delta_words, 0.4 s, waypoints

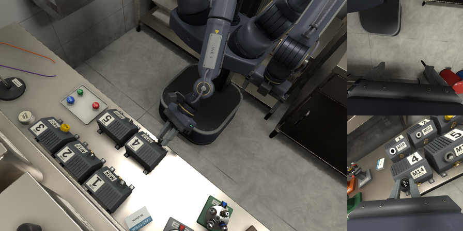R 25 762 332, -56 60 -57, -51 30 81, 23. L 350 676 459, 0 100 0, 77 0 -64, 110. Camera 840, 7 87 49, 100 -8 0

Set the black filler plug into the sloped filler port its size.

R left 1 near 2 tipnear 24 cw 38 tipright 29 close 23 L right 0 tipaway 0
